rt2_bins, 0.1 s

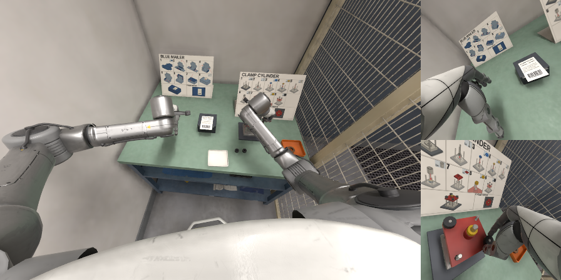R 640 -396 138, 1 1 -100, 40 -92 -1, 12, tips 15 30 135, 17 69 135, 7 47 72, -11 44 64. L 644 82 208, 0 0 -100, -100 0 0, 104, tips 9 10 133, 25 -112 135, 6 -113 135, -11 -113 131. Base. Camera 129 -11 756, 57 -9 -82, -16 -99 0

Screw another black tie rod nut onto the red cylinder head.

0 128 128 128 128 128 156 225 128 127 128 128 129 128 128 128 128 128 128 128 128 128 128 128 128 128 0 128 128 128 128 128 128 128 128 128 128 128 128 128 128 128
